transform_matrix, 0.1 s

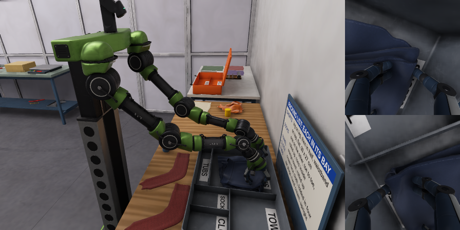R 760 -87 43, 12 2 -99, -96 24 -11, 42, tips 0 -31 145, 12 29 146, -12 29 146. L 773 89 42, 11 -3 -99, 97 20 10, 42, tips 0 30 146, 12 -29 146, -12 -29 147. Base. Camera 575 -1030 849, -22 88 -42, 97 22 -5
right matrix: -0.239 -0.964 0.116 0.760 -0.970 0.243 0.024 -0.087 -0.051 -0.107 -0.993 0.043; gripper: 0.042; thumb: 0.000 -0.031 0.145; index: 0.012 0.029 0.146; middle: -0.012 0.029 0.146
left matrix: -0.195 0.974 0.113 0.773 0.979 0.200 -0.030 0.089 -0.052 0.105 -0.993 0.042; gripper: 0.042; thumb: 0.000 0.030 0.146; index: 0.012 -0.029 0.146; middle: -0.012 -0.029 0.147
base: 0.000 0.000 0.000

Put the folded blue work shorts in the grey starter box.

right matrix: -0.238 -0.962 0.133 0.759 -0.970 0.242 0.016 -0.088 -0.048 -0.125 -0.991 0.071; gripper: 0.043; thumb: 0.000 -0.030 0.146
left matrix: -0.194 0.972 0.129 0.772 0.980 0.199 -0.029 0.089 -0.054 0.121 -0.991 0.069; gripper: 0.043; thumb: 0.000 0.031 0.146
